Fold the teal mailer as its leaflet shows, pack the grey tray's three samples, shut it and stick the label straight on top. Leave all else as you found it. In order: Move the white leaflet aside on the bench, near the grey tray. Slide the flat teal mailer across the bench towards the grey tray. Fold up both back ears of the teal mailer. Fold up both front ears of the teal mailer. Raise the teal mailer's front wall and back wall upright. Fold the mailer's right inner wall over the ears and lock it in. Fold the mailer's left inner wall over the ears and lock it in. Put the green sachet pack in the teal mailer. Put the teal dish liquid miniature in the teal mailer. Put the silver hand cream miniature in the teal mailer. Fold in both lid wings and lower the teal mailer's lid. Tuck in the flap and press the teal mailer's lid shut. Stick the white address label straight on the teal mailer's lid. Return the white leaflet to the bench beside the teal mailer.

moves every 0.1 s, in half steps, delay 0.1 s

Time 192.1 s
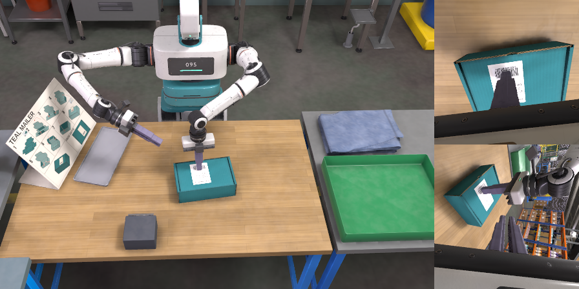C548 R451812532586541468532410471008e350775614 L489851534502599490599500517000e547761581

L535426515
L559434518
L575450523
L553472516
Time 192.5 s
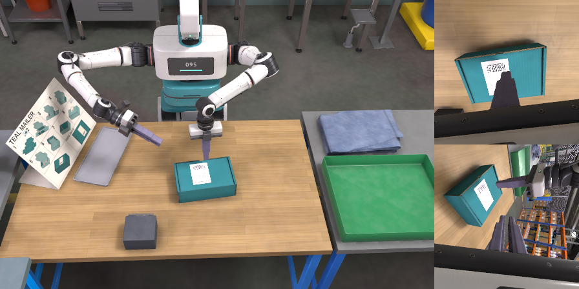C548 R452812532586541468532410471008e350775614 L501837538502599489599500516000e560753587

L520490507
L500500500
hold
hold
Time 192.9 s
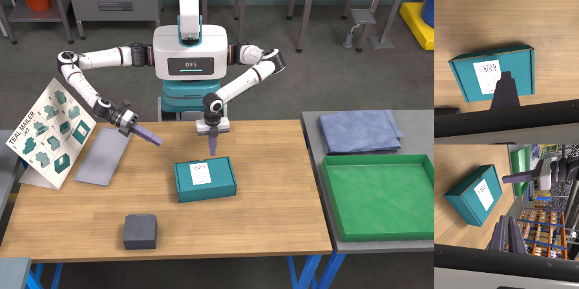C548 R452812532586541468532410471008e350775614 L503836539502599490599500517000e562752588

hold
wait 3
R455482516496502508540 L540494506500500500540
R411464532491504516540 L580488511500500500540
R396456542491506518540 L595486518500500500540e576492543
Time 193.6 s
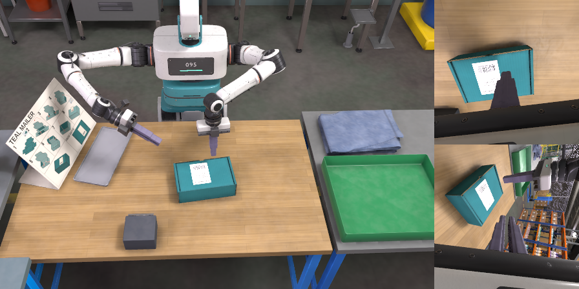C548 R445809534584543466535410473008e346776623 L509835539502599490599500517000e569752591

R394462540493506518540 L595488516500500500540
R392466538491506518540 L594488514500500500540
R392468538491506518521 L594488514500500498540
R392470538493508518500 L594486514500500498524
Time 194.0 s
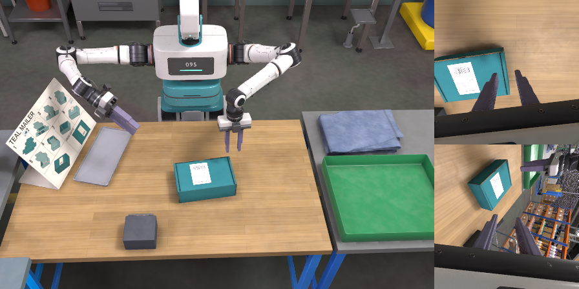C548 R421800543576551459545414477048e341786640 L530832543501599489599501516057e585752602

R390472536493508518500 L594486514
R388474535491506520500 L594488514e550512552
R387474533491506520500 L593488516e546516550
R385474531493506518500e501528516 L592486514e548534546
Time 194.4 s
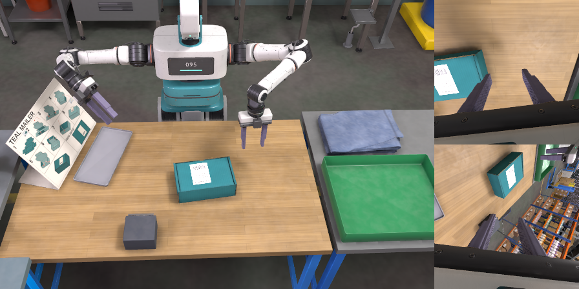C548 R397794551566557451555419480050e341795648 L551829546501599489599500516070e598756614

R385474529493506518500e502520508 L594488514e544538544
R383476529493506518500e502512506 L596490514
R383478531491506520500e502508504 L588488514
R385482533491508520500e500498508 L552492508
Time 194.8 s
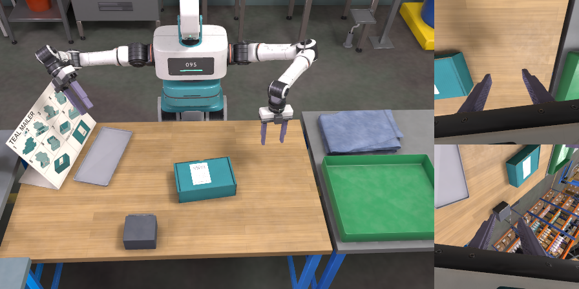C548 R372789558555562444564426482050e341798650 L572826549501599489599501516070e607763624

R386486535493508518500
R390492538493506518500 L500500498
R394496544491506520500
R398502552491508520500
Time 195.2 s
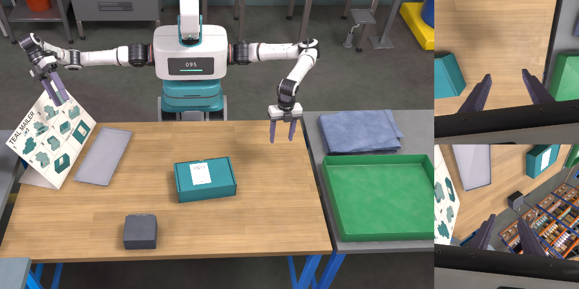C548 R347786566544564437573434483050e342799652 L576826550502599489599500516070e607764625

R400510558491508520500e503508526
R401520564491506518500e506508542
R405526570493506518500e508502552
R407530574493508518500e513498567
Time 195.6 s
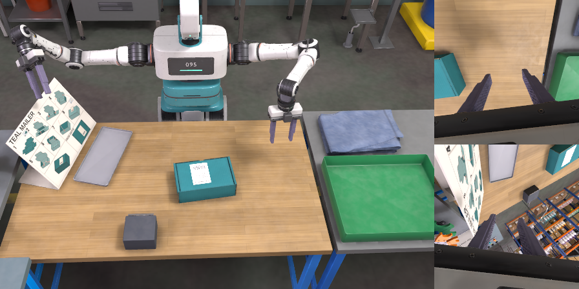C548 R326789579532565431580442483050e343801661 L576826550502599490599500516070e607764625

R415532571493508518500e515494569
R448520546496504512500e512494547
R483506515
L500500500
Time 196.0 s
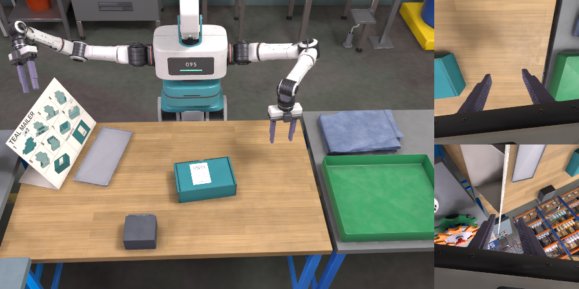C548 R311794591523564427585450482050e345799671 L576826550502599489599500516070e607764625

hold
R502506496500502500494
R505534476
R510560458500502500500
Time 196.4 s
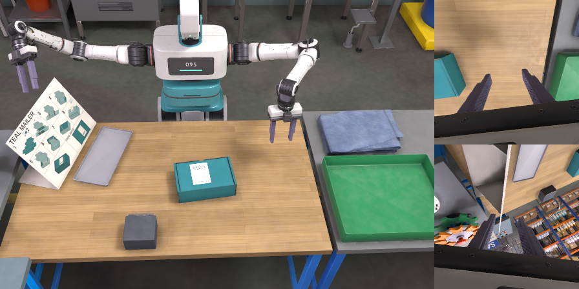C548 R312796590522564427585450481050e345801672 L576826550502599489599500516070e607764625

R514560457
R512550462500500500494
R511542466e504518500
R511540466498500500494
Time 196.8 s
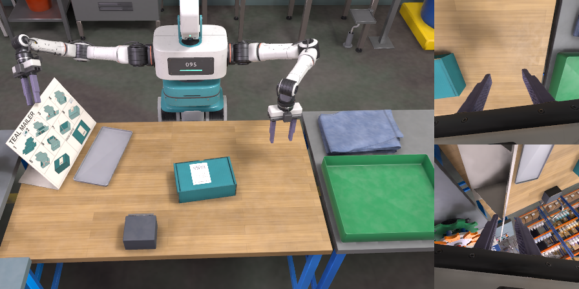C548 R314808581522565427585450481038e347804673 L576826550502599489599500516070e607764625

R511538464
R509532466
R505518480
R502504494
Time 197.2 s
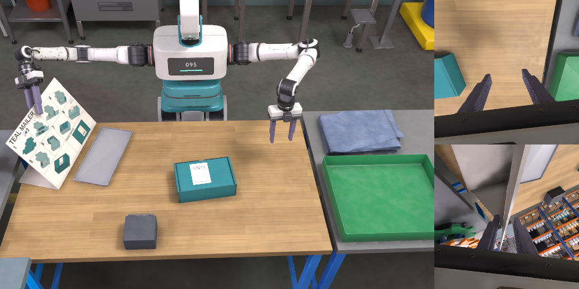C548 R316816574522564426585450481032e347806673 L576826550502599490599500516070e607764625

hold
R500500500500500500494
hold
hold
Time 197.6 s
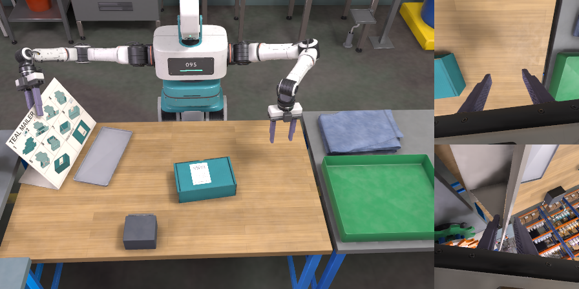C548 R316816574522564426585450481032e347806673 L576826550502599489599500516070e607764625

R500500500502500500494
hold
R500500500500500500494
hold
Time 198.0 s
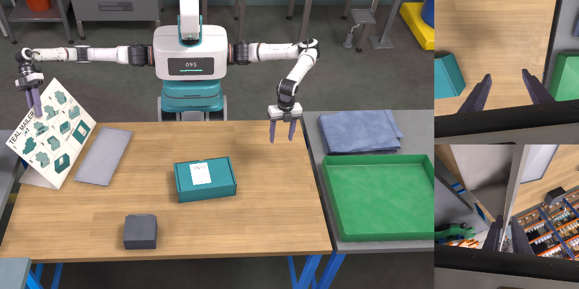C548 R316816573522565427585450481015e347805673 L576826550502599490599500516070e607764625

R500500500500500500495
hold
R500500500500500500497
hold
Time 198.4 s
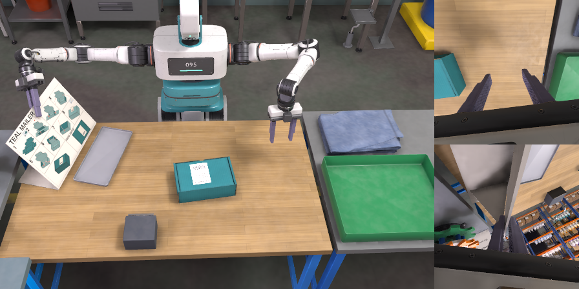C548 R316816573522565427585450481004e347806673 L576826550502599490599500516070e607764625

R500500500500500500497
hold
hold
R500496500
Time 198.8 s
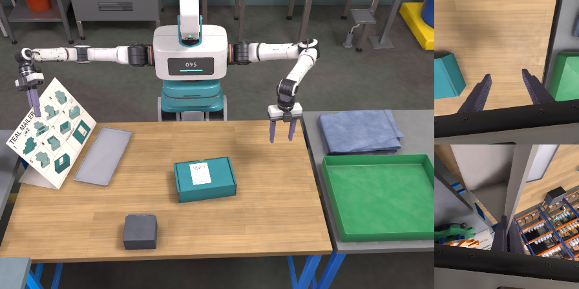C548 R316816574522564427585450481003e347806673 L576826550502599490599500516070e607764625

R500484500
R500468500500502500504
R502448500
R502438500e491488478
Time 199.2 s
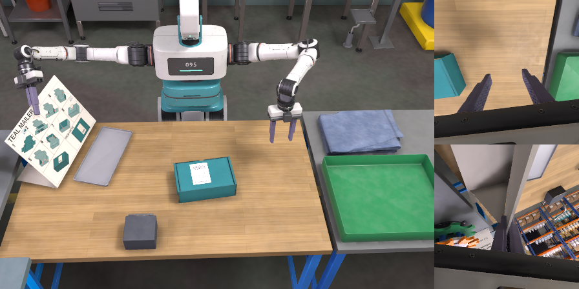C548 R316810574521565427585451480003e346803672 L576826550502599490599500516070e607764625

R500458500
R500484500
L500500500
R500498500498500498500
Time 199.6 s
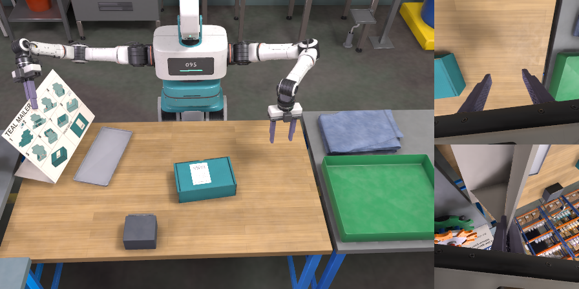C548 R316804574521565427585451480003e345802669 L576826550502599490599500516070e607764625

hold
hold
hold
R520480497500492498500
R542464494500484498500
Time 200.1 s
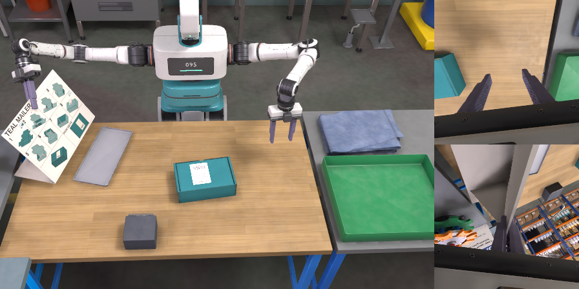C548 R317804574521565427585450481003e345802668 L576826550502599490599500516070e607764625

R565458489500478500500
R585458483498474500500
R601458480498470498500
R611460481500466498500e491486466
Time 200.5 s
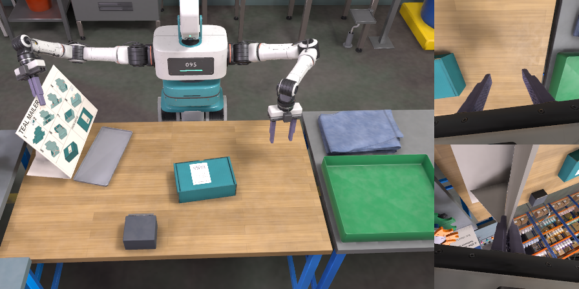C548 R332795570534564432587450497003e343798664 L576826550502599490599500516070e607764625

R615458481500464500500e492484462
R617460483498466500500e492478462
R617476485498466498500e495484472
R617492485500464498500e495482470
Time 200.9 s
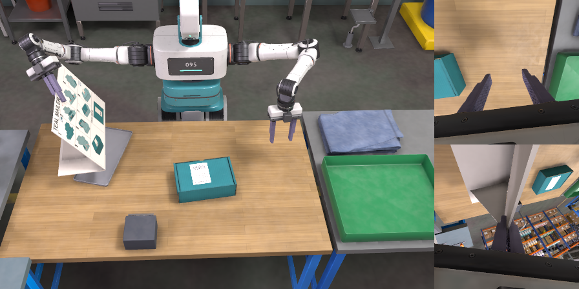C548 R358787566551565443585450520003e341794656 L576826550502599490599500516070e607764625

R617498487500464498500e497484468
R617498489500466500500
R616498491500466500500
R618500493500464498500
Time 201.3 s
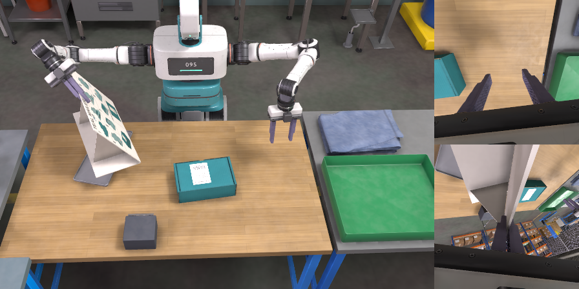C548 R384787563564565459576450541003e341790649 L576826550502599490599500516070e607763625

R620498495500464498500
R618498497500466500500
R618498499500466500500
R620498501500466500500
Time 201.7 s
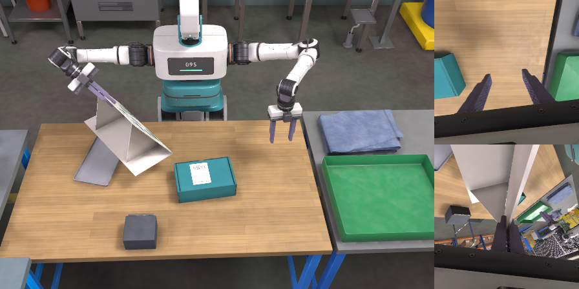C548 R411787563573564478562450561003e342783636 L576826550502599490599500516070e607763625

R620498503500466498500
R620498505500466498500e529460419
R620498509500466500500
R620498511500466500500
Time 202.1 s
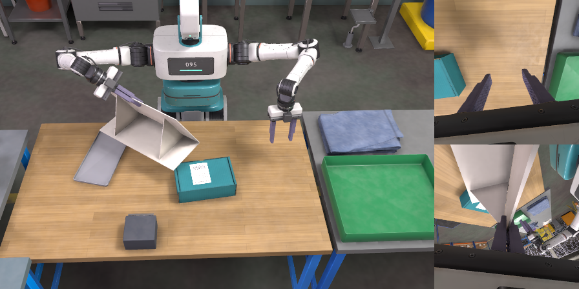C548 R438787564577564498544450575003e348775618 L576826550502599490599500516070e607764625

R620498511500464498500
R620496511500466498500e570466407
R621498515500466500500e580466411
R619498519500466500500e588476416
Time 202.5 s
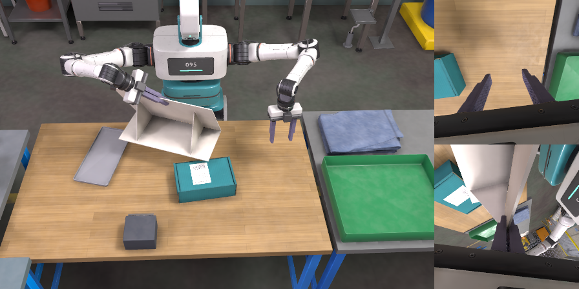C548 R464787567574564519522450584003e363767598 L576826550502599490599500516070e607764625

R609498517500470498500e591482426
R596498514500474498500
R574504513500480500500
R552510510502486500500
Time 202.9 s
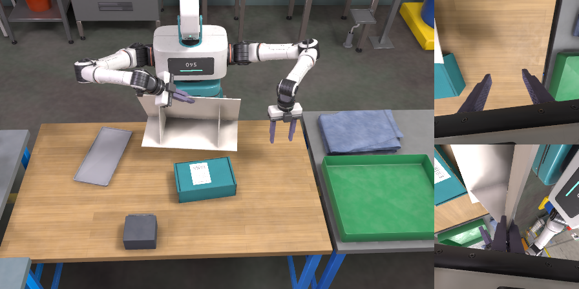C548 R488787570568565536501451587003e382764584 L576826550502599490599500516070e607764625

R526522503
R506538500500498498500
R496552500
R498562500
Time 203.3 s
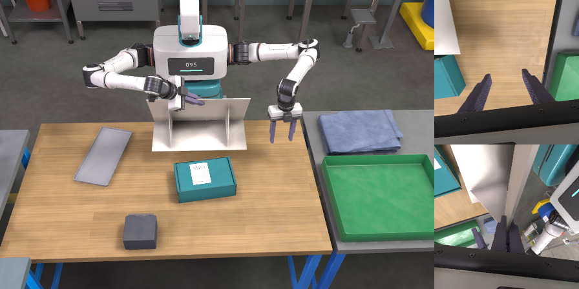C548 R493794571566564538497451587003e384769581 L576826550502599490599500516070e607764625

R500566500502500502500
R498564500e496522496
R498556500e496518498
R498546502
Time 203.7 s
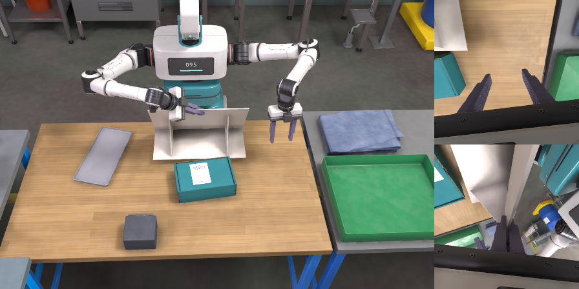C548 R493808571566564538497451587003e382774581 L576826550502599490599500516070e607764625

R498532500
R500520500
R500510502
R500504502502500500500
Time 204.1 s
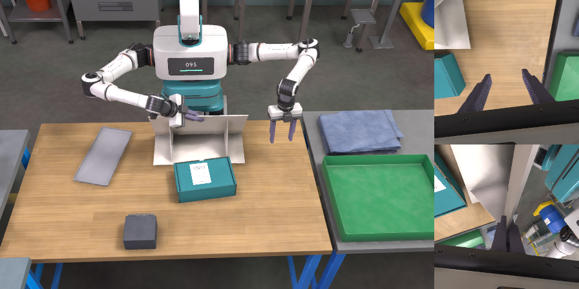C548 R493815571566564539497451587003e382777580 L576826550502599490599500516070e607764625

hold
R500498500502500500500
R500498500
hold
R500500500500500500529
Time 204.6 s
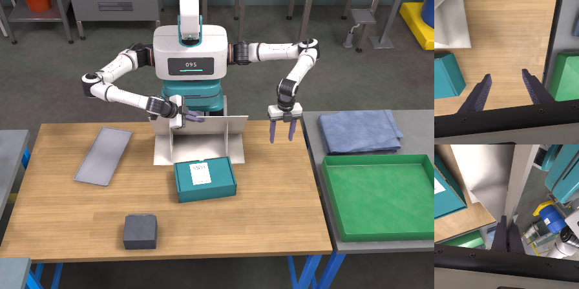C548 R493816571566564539497450587003e382777580 L576826550502599490599500516070e607764625

hold
hold
hold
hold
hold
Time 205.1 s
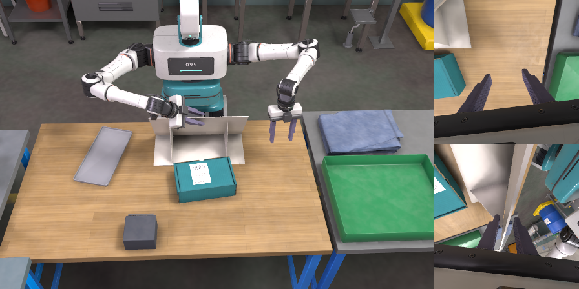C548 R493816571566564539497450587032e382777580 L576826550502599490599500516070e607764625

R496496498
R475474485
R451446470
R439426465
R437418467502500500538
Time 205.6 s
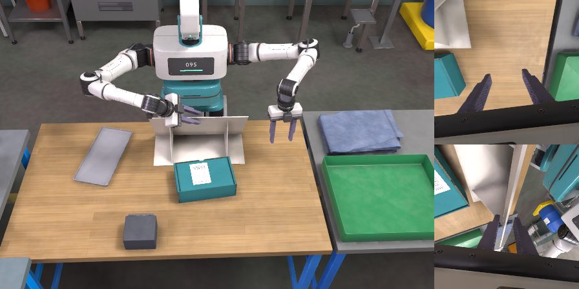C548 R485808567566564539498450587032e379774583 L576826550502599490599500516070e607764625

R429418473e481470519
R419424483e475470525
R412450488
R414476488
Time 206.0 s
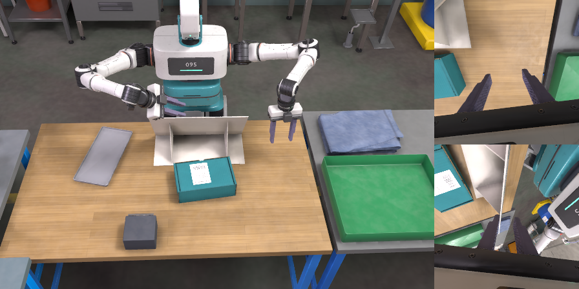C548 R469790562566564539498450586032e373769588 L576826550502599489599500516070e607764625

R416490491
R418494495
R420496497
R426498497
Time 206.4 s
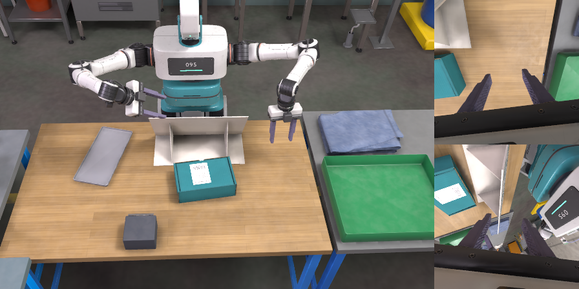C548 R450788560566564539498450586070e366771593 L576826550502599489599500516070e607764625

R454500498
hold
hold
R502500500
